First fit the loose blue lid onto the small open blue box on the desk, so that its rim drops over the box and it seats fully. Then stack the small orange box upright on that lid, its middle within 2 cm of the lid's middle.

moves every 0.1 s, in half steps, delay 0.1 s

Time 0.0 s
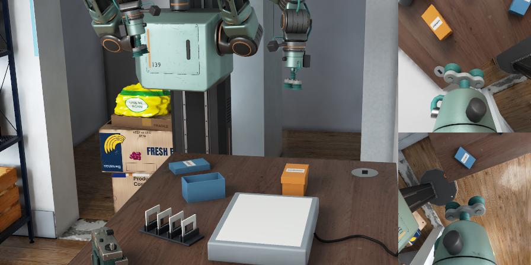C516 R457576741516599497468502405040e405507803 L565600717494599488459509591040e518506760

hold
Le508494506
Le519484515
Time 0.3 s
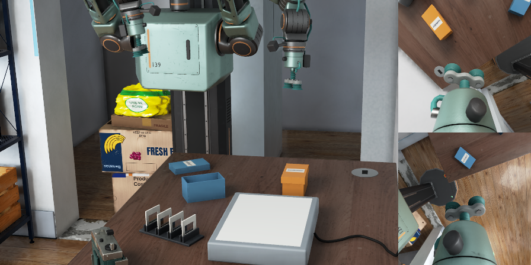C516 R457576741516599497468502405040e405507803 L565600717494599488459509591040e518506760

Le524480521
L493500503498504499500
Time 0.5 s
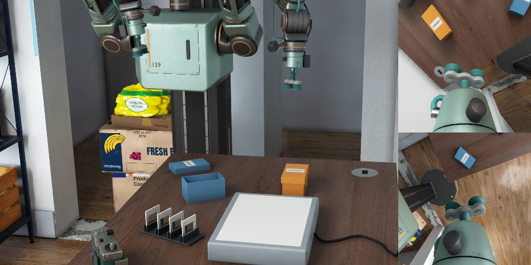C516 R457576741516599497467502405040e405507803 L565601716494599488459509591040e520504762

L481504507498508499500e495492511
L466508511496516499500e482496512
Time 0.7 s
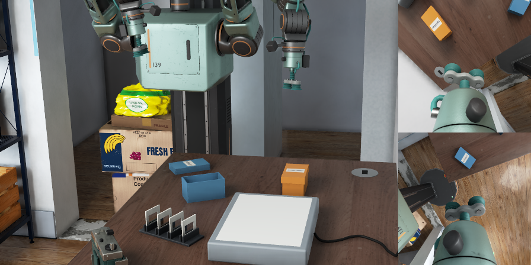C516 R457576741516599497468502405040e405508803 L564601717494599487461509591040e521503764

L453512516496524499500
L442518519494528498500
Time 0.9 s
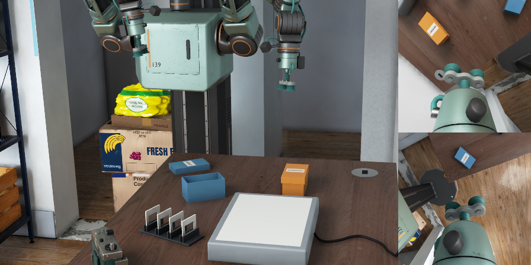C516 R457576741516599497468502405040e405507803 L559602718493599486467511594040e519502765

L436520520491530499500e467496521
L433520520491532499500
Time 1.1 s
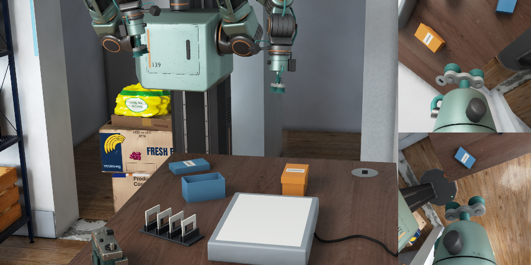C516 R457576741516599497468502405040e405508803 L552604720493598484478514597040e515503767

L433520520492534497500
L433522520492534497500
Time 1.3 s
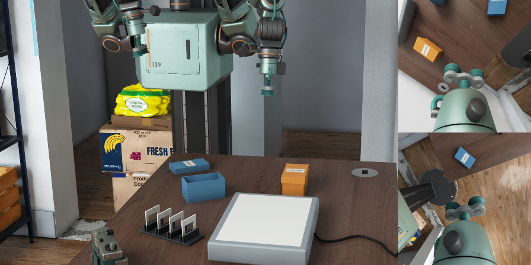C516 R457576741516599497468502405040e405507803 L545606723491598482491517598040e511502769

L432524519491532499500
L432526519491532499500e480498523
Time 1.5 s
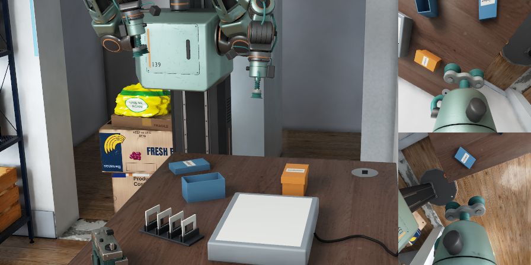C516 R457576741516599497468502405040e405507803 L537609725490597480504521598040e506503771

L434528519491532496500e498488525
L436528517491532496500e503488521
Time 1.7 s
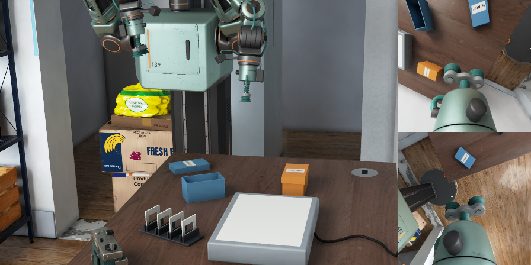C516 R457576741516599497468502405040e405507803 L530612727488597478516524596040e503503774

L434528516491534496500e504492512
L435532514491532496500e504496505
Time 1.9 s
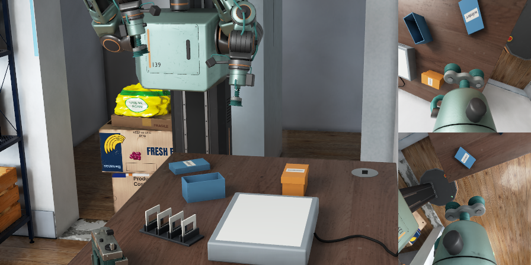C516 R457576741516599497468502405040e405507803 L523615729487596476528527592040e503502776

L435534514489532495500e504500498
L437536511489532495500e502504489
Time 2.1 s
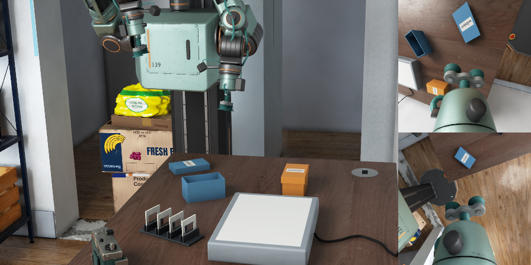C516 R457576741516599497468502405040e405507803 L516619731486595474540530587040e503502777

L438538509489532495500e500510478
L441544506489532495500e497518469
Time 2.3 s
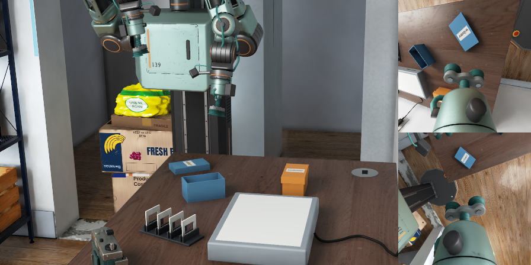C516 R457576741516599497468502405040e405508803 L509623732485595471551532579040e503502776

L445548504489532495500e495524461
L451550498488530492500e498530453
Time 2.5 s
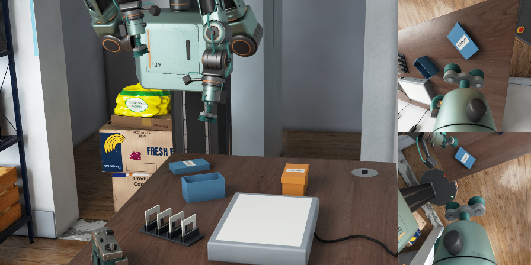C516 R457576741516599497468502405040e405508803 L502628732483594469562534571040e503504772

L458552494488528492500e494536448
L470546492492524494500e493538452
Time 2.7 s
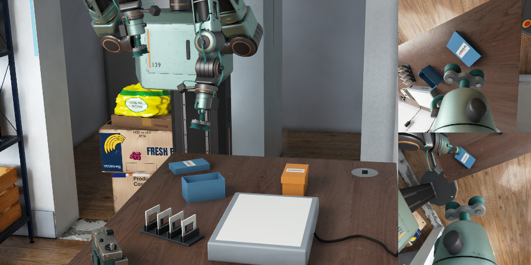C516 R457576741516599497467502405040e405508803 L497634732482593467571535561040e502508767

L480538491493520496500e503534456
L488526492494514498500e506524466
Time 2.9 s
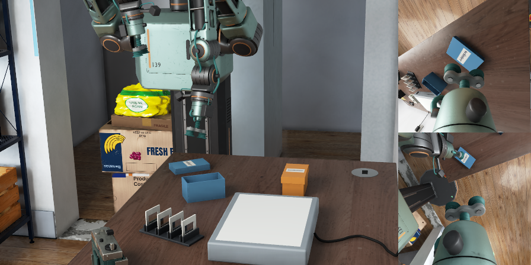C516 R457576741516599497468502405040e405507803 L494639731481592466576535554040e501512761

L496516495496508499500e502516482
L498508499e498508492
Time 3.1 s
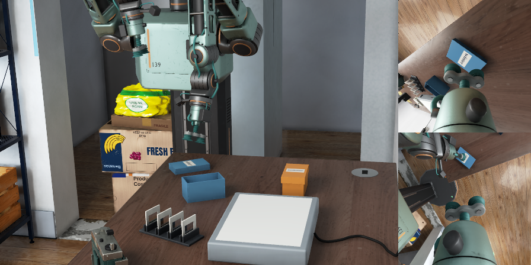C516 R457576741516599497468502405040e405507803 L493642730480592465579536550040e502515757

Le498502499
L500500500
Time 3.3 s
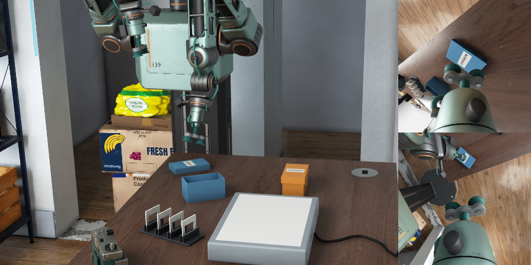C516 R457576741516599497467502405040e405508803 L493642730480591465579536549040e502516757

hold
hold
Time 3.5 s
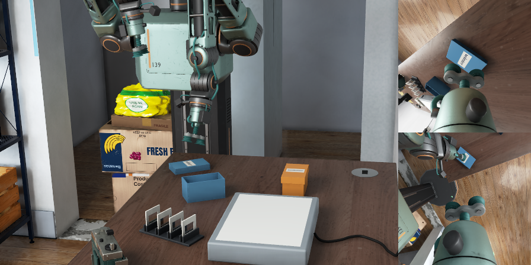C516 R457576741516599497468502405040e405508803 L493643730480591465579536549040e502516756

L496504495506504494460
L493510488512508489500
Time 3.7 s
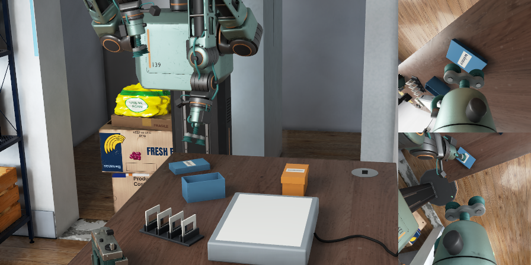C516 R457576741516599497467502405040e405508803 L493643730480592465580535549040e502516756

L493514486516510487500
L491518484518512483500
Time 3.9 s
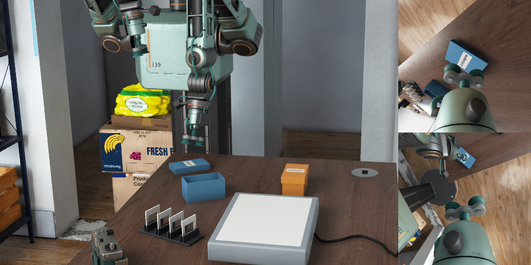C516 R457576741516599497467502405040e405507803 L492644728484594471583529547000e501517756

L491522484521514483500
L492524487522514486500
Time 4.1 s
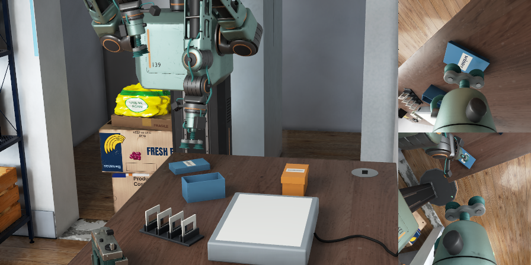C516 R457576741516599497467502405040e405507803 L491646726489597479587520545000e500518755

L494526491522514486500
L496528492522514486500
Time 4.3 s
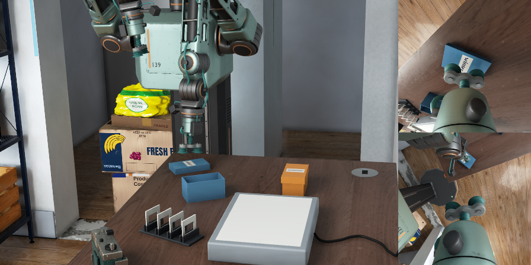C516 R457576741516599497468502405040e405507803 L490649725493599488590511541000e500521753

L497528493517512490500
L498528496512508493500
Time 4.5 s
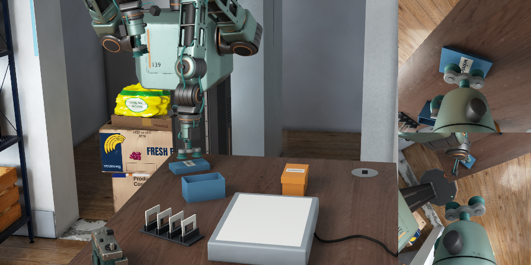C516 R457576741516599497468502405040e405507803 L489652724498600496593503537000e498525751

L500526500
L501524503
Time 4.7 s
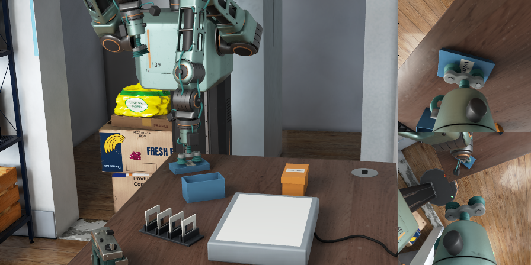C516 R457576741516599497468502405040e405507803 L489655724500600500594500535000e497528749

L500514500500500500500
L499506502
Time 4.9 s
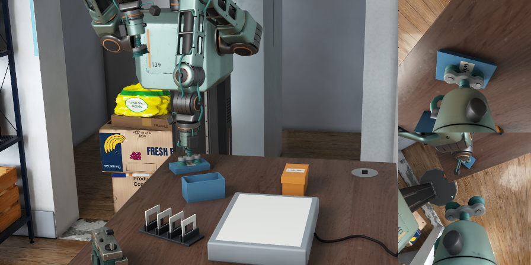C516 R457576741516599497468502405040e405507803 L489657724500600500594500535000e497530748

L500498500
L500484500
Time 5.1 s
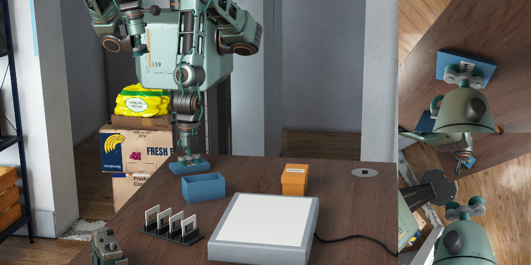C516 R457576741516599497468502405040e405507803 L489657724499600500594501535000e497530747

L500456500
R501498503 L499434502
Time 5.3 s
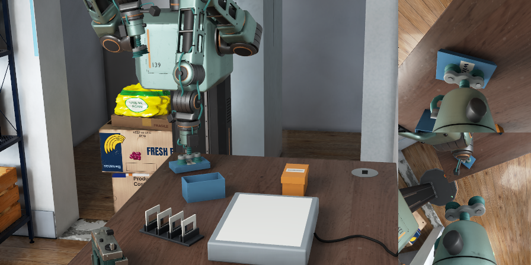C516 R457576740516599497467502405040e405508803 L489654724500600500594500535000e497529748

L499438502
L500454500
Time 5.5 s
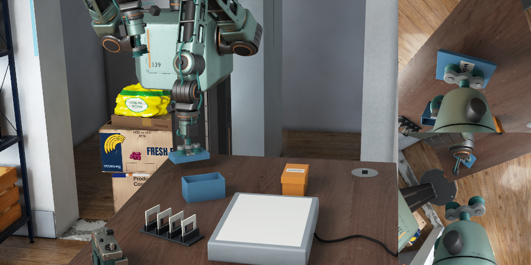C516 R457576741516599497468502405040e405508803 L489647724500600500594500535000e499523752

L501476498
hold
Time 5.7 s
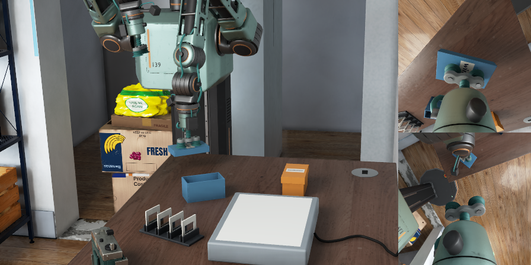C516 R457576741516599497468502405040e405507803 L489642724500600500594500535000e500519755

hold
L500500500
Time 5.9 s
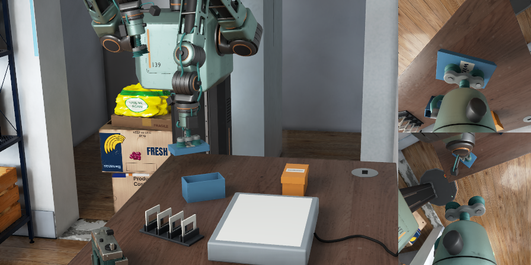C516 R457576741516599497468502405040e405507803 L489642724500600500594500535000e501518755

L501498498
L501488491493500503500
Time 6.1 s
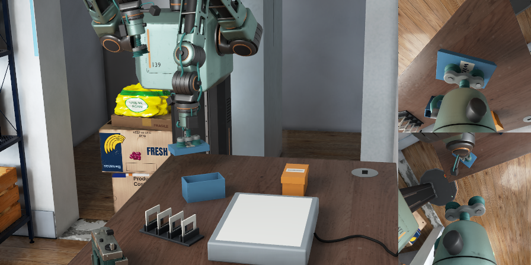C516 R457576741516599497468502405040e405507803 L489642724500600500594500535000e501518755

L502476482487502506500
L508466467480502508500
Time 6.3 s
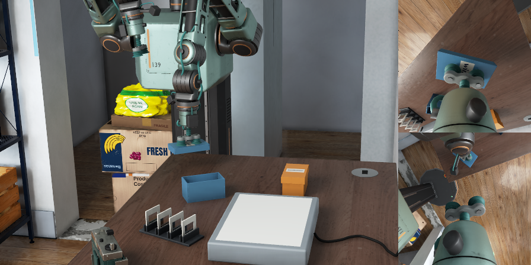C516 R457576741516599497468502405040e405507803 L489640722499600497594502535000e501517756

L512462446475502512500
L515462423473502511500
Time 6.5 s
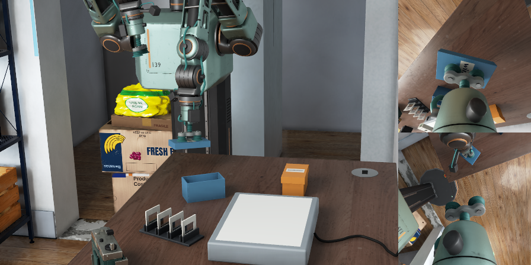C516 R457576741516599497468502405040e405507803 L490636718495599488594509533000e503515758

L519466407474502507500
L520474398482504502500
